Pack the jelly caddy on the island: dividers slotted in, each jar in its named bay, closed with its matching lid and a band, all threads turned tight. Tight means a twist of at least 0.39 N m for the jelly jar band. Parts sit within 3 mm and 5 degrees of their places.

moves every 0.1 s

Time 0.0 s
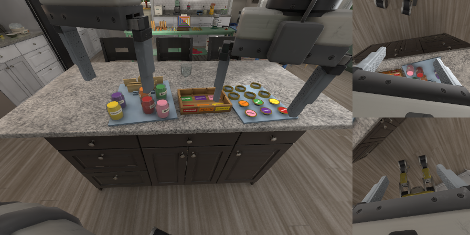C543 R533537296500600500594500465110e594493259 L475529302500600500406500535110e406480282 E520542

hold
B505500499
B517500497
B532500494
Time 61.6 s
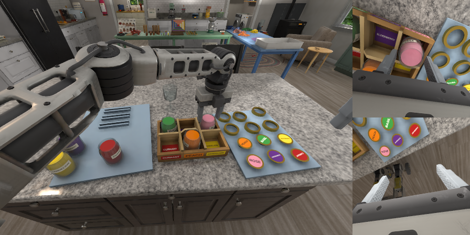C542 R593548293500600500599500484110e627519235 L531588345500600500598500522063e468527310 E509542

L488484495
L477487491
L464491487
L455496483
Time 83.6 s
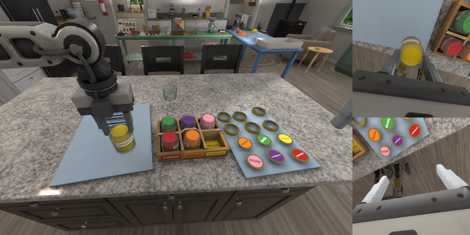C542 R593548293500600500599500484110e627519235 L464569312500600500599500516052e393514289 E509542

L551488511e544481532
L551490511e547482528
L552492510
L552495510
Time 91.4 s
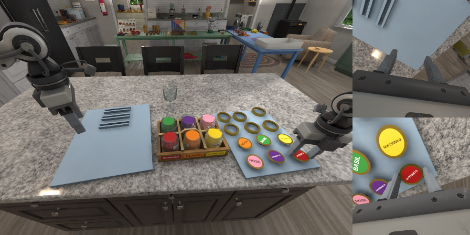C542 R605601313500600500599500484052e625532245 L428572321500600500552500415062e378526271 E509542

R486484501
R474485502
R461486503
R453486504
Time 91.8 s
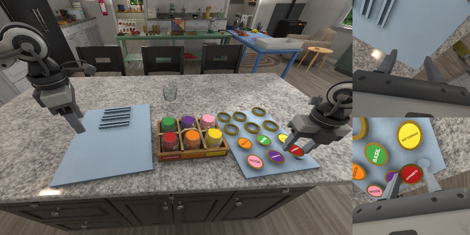C542 R595595314500600500599500484052e624530249 L428572321500600500552500415062e378526271 E509542

R450486504e488490525
R449486504 Le501496500
R449486504
R450486504
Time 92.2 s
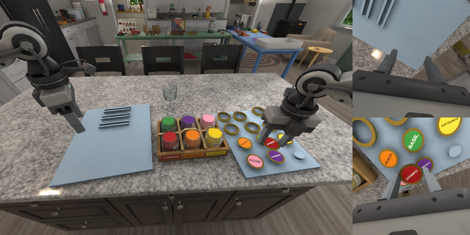C542 R573588316500600500599500484052e618526260 L428572322500600500552500415062e378525271 E509542

R450487503
R449488504
R448490504
R448492504
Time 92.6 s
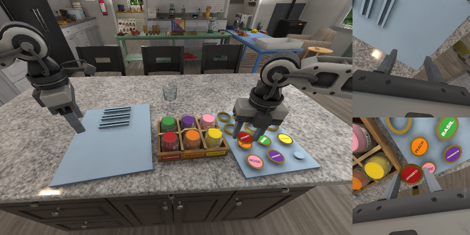C542 R551583317500600500599500484052e608523273 L428572321500600500552500415062e378525270 E509542

R448495504
R448497504e463495527
R448499504e460494525
R448499504
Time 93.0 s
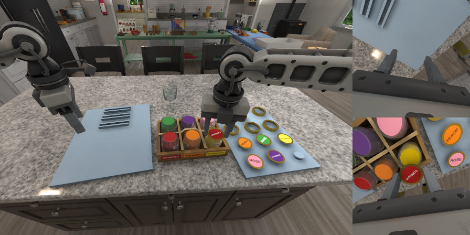C542 R528582319500600500599500484052e591521286 L428572321500600500552500415062e378525270 E509542

R448499504
R448499504
R449499504
R453499504
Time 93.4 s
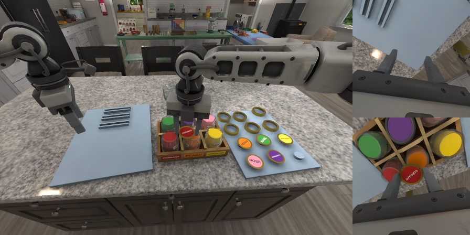C542 R508581321500600500599500484052e572521293 L428572321500600500552500415062e378525270 E509542

R464500503
R478500501
R490500501
hold
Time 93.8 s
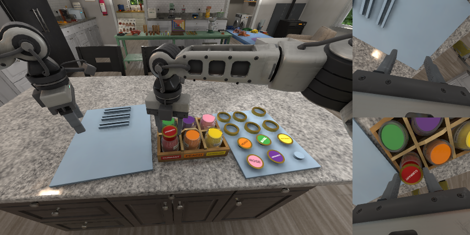C542 R495581322500600500599500484052e561521295 L428572321500600500552500415062e378525270 E509542

R500500500
hold
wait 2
R500503500
R500507500
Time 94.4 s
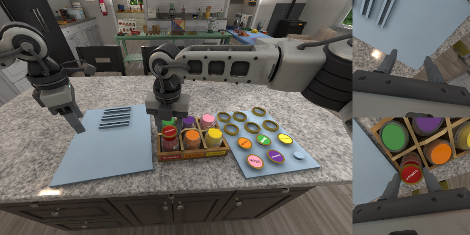C542 R495581322500600500599500484052e561522295 L428572321500600500552500415062e378525270 E509542

R500509500
R500509500
R500507500
R500505500
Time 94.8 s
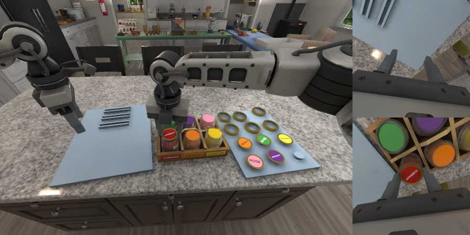C542 R495585322500600500599500484052e561524295 L428572321500600500552500415062e378525270 E509542

hold
R500501500500500500510
hold
hold
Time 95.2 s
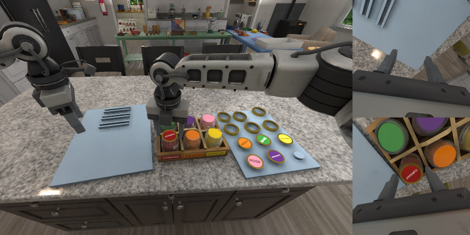C542 R495586322500600500599500484062e561524295 L428572321500600500552500415062e378525270 E509542

hold
hold
hold
R501494500
R504489500500500500503
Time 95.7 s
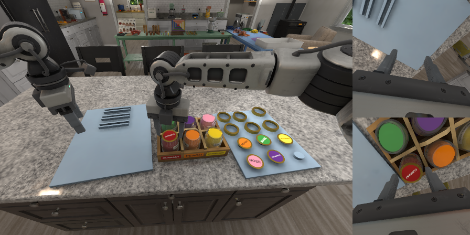C542 R495584322500600500599500484062e562524295 L428572321500600500552500415062e378525270 E509542

R513490501
R524495502
R538498504
R547499504
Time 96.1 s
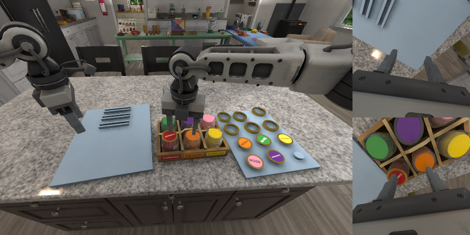C542 R505582323500600500599500484065e571522294 L428572321500600500552500415062e378525270 E509542

R551500504
R552501505e540498485
R552501505
R551500504
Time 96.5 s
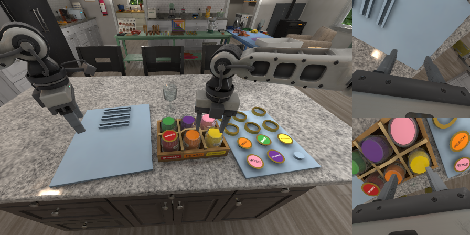C542 R527582325500600500599500484065e589522287 L428572321500600500552500415062e378525270 E509542

R551501504
R552502504
R552504504
R551506504500501500500
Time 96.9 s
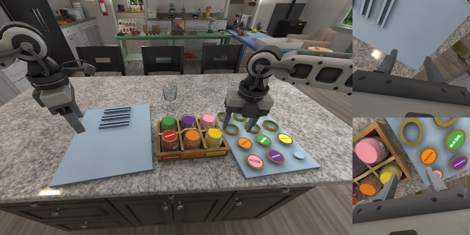C542 R552583327500600500599500484065e603523278 L428572321500600500552500415062e378525270 E509542

R550508505
R551509505e519503481
R551510505
R550510505
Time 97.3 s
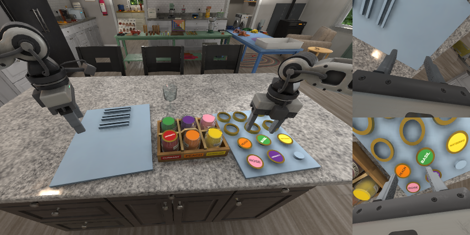C542 R575587329499600500599501483065e612526269 L428572321500600500552500415062e378525270 E509542

R550511504
R550512504
R548511504
R545510504
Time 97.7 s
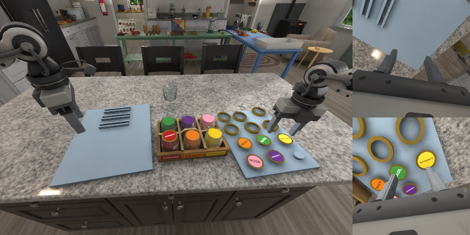C542 R596592330499600500599501483065e617529262 L428572321500600500552500415062e378525270 E509542

R534507503
R521505502
R510502501
hold
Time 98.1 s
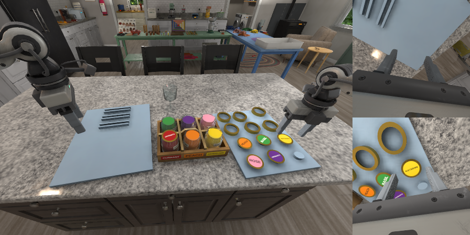C542 R604594331499600500599501483065e618530260 L428572321500600500552500415062e378525270 E509542

hold
hold
hold
R500508500
R500516500
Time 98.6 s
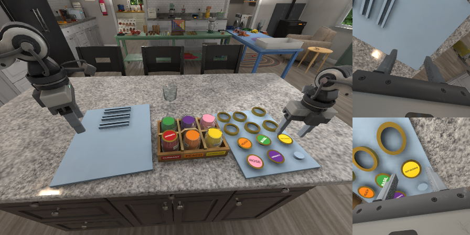C542 R604596331500600500599500483065e618531261 L428572321500600500552500415062e378525270 E509542

R500519500
R499517500
R499510500
R500504500
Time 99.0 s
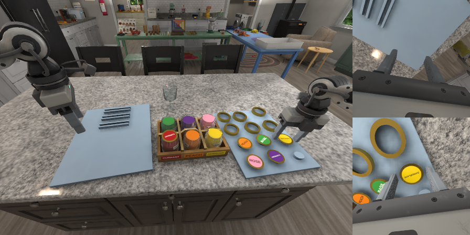C542 R604602331500600500599500483065e618533261 L428572321500600500552500415062e378525270 E509542

hold
R500500500500500500482
hold
hold
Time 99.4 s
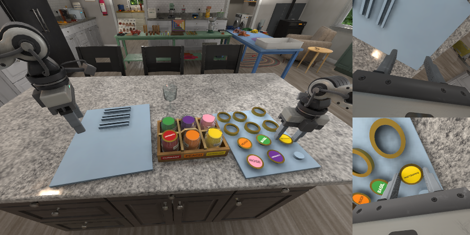C542 R604602331500600500599500483052e618534261 L428572321500600500552500415062e378525270 E509542

hold
hold
R500500500500500500495
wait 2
R499492500e500493500 Le500501500
R496485499
R483483498
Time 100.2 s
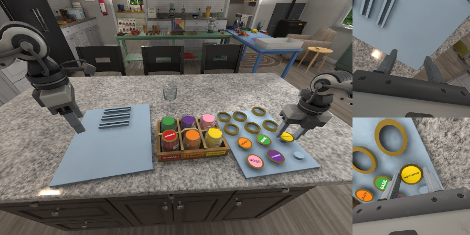C542 R602598330500600500599500483052e618531261 L428572321500600500552500415062e378525270 E509542

R469485498
R457484498
R450484496
R447484496
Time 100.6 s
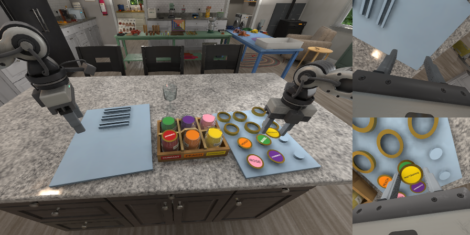C542 R586592330500600500599500483052e616528264 L428572321500600500552500415062e378525270 E509542

R447484496
R447484496e482489521
R447485496
R446487496
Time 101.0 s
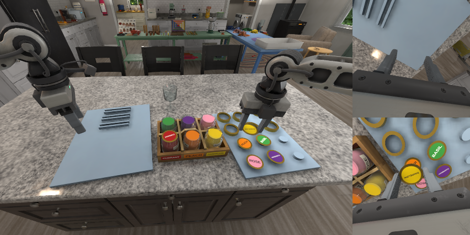C542 R560585328500600500599500483052e609525272 L428572321500600500552500415062e378525271 E509542

R446489496
R446492496500500500500
R449494496
R461497497
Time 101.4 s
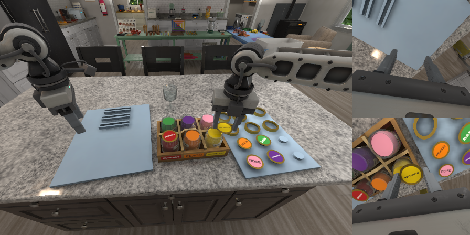C542 R538582326500600500599500483052e597523282 L428572321500600500552500415062e378525270 E509542

R476499499
R489500500
hold
hold
R500500500
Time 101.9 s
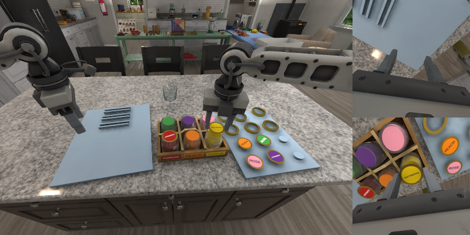C542 R533581326500600500599500483052e593523285 L428572321500600500552500415062e378525270 E509542

hold
R500503500
R500507500e499498500
R500509499e500501500
R500508500e499503501
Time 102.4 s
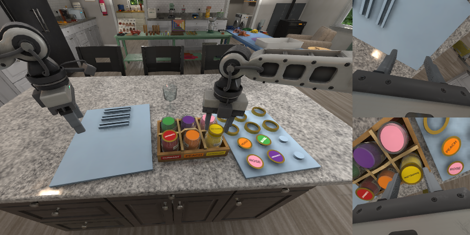C542 R533583326500600500599500483052e592522285 L428572321500600500552500415062e378525270 E509542

R501507500
R500505500
R500503500
R500501500500500500510
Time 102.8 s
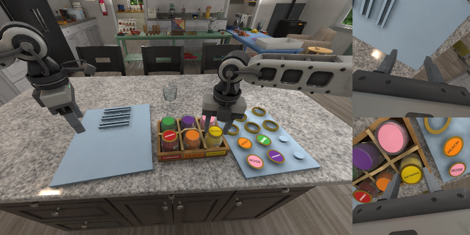C542 R533586326500600500599500483052e592523285 L428572321500600500552500415062e378525270 E509542

hold
hold
R500500500
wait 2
R501494500
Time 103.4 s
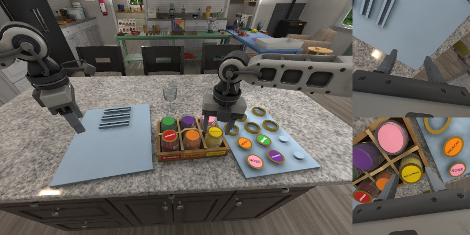C542 R533586326500600500599500483062e593523285 L428572321500600500552500415062e378525270 E509542

R503489499500500500503
R512490496
R524495493
R537499490
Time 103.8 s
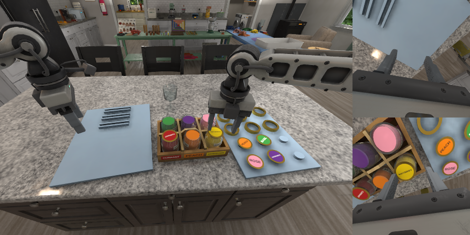C542 R539582324500600500599500483065e597522282 L428572321500600500552500415062e378525270 E509542

R546502488
R550506487
R549511487
R548515487
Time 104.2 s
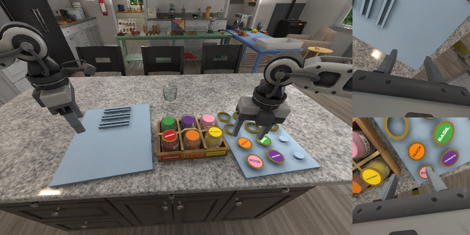C542 R559585319500600500599500483065e612524269 L428572321500600500552500415062e378525270 E509542

R547517487e525506467
R546517488
R542515489
R532512491
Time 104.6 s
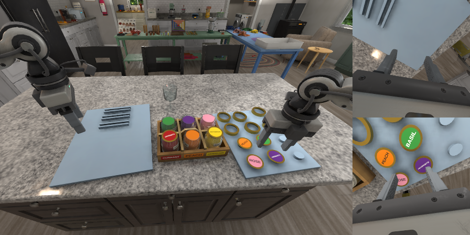C542 R577591314500600500599500483065e621528255 L428572321500600500552500415062e378525270 E509542

R521508494
R510504498
hold
R500500500
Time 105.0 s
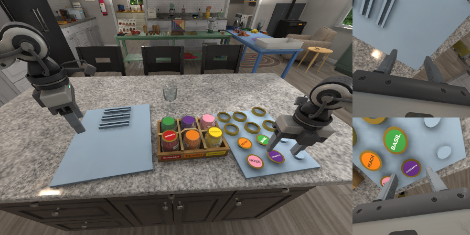C542 R584594312500600500599500483065e623529251 L428572321500600500552500415062e378525270 E509542

hold
hold
hold
R500507500
R500515501
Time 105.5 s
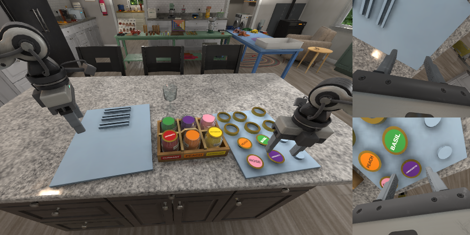C542 R584596312500600500599500483065e623529252 L428572321500600500552500415062e378525270 E509542

R500519501
R500517500
R500511500
hold
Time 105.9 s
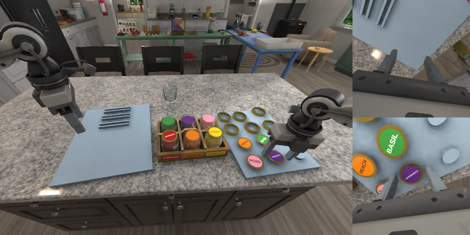C542 R584602312500600500599500483065e623532253 L428572321500600500552500415062e378525270 E509542

hold
R500499500500500500482
hold
R500500500
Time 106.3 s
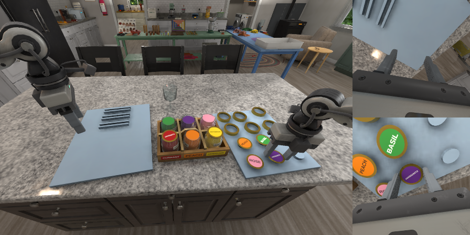C542 R584602312500600500599500483052e623532253 L428572321500600500552500415062e378525270 E509542

hold
hold
R500500500500500500495
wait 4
R499492500
R496485501
R486481506
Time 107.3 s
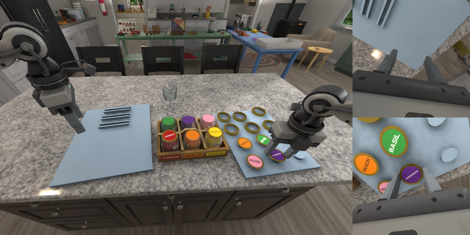C542 R584600312500600500599500483052e623531253 L428572321500600500552500415062e378525270 E509542

R474481511
R464480516e483488529
R457479519
R454479519
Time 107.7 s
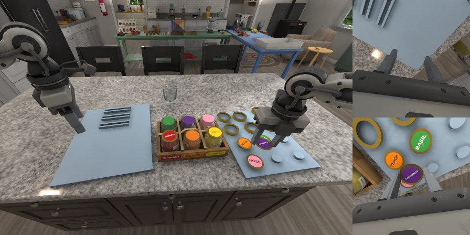C542 R569590319500600500599500483052e616527264 L428572321500600500552500415062e378525270 E509542

R454480519
R453483520
R452487520
R451492521
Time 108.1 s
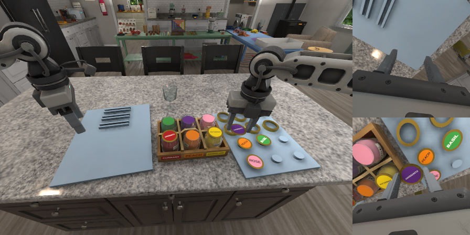C542 R551583326500600500599500483052e602524279 L428572321500600500552500415062e378525270 E509542

R451495521e458495528
R451498521e456497525
R451499521e454500522
R452500520e452502519
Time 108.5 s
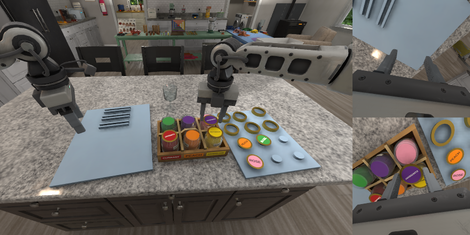C542 R528581336500600499599500483052e582523290 L428572321500600500552500415062e378525270 E509542

R455499519
R466499515
R479500509
R491501504
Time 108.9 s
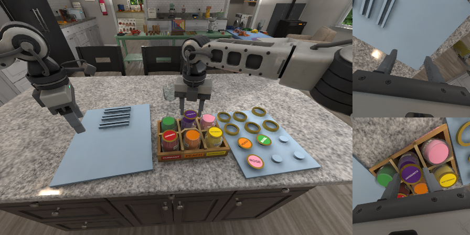C542 R513581343500600500599500483052e566523295 L428572321500600500552500415062e378525270 E509542

R497500502
hold
hold
R501504500
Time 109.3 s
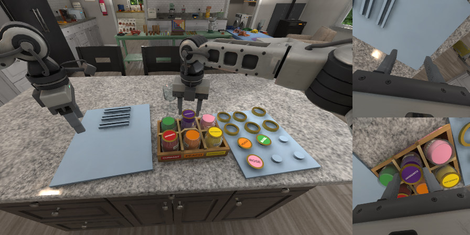C542 R512581343500600500599500483052e565523295 L428572321500600500552500415062e378525270 E509542

R501508500
R501509500
R500508500
R500507500
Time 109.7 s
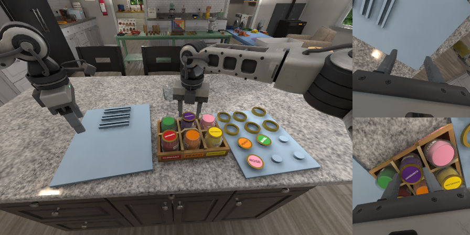C542 R512584343500600500599500483052e565525295 L428572321500600500552500415062e378525270 E509542

R500505500
R500503500
R500501500500500500510
hold
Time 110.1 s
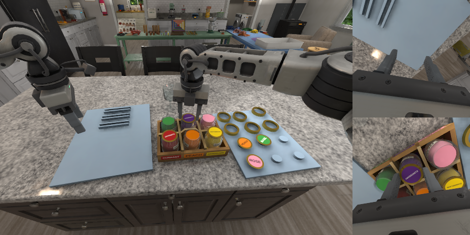C542 R512586343500600500599500483062e565526295 L428572321500600500552500415062e378525270 E509542

hold
hold
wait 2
R501494499
R503489498500500500503
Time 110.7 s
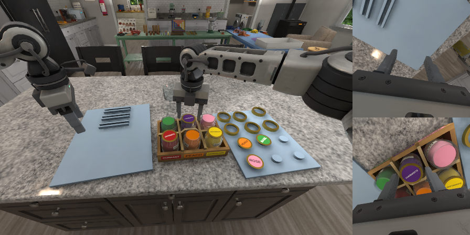C542 R512586343500600500599500483062e566525295 L428572321500600500552500415062e378525270 E509542

R511490492
R521495486
R533498479
R540500473
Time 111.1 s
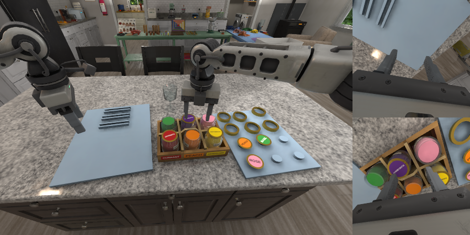C542 R521582337500600500599500483065e577523292 L428572321500600500552500415062e378525270 E509542

R543500471
R544500471
R544501470
R544503470e540498471
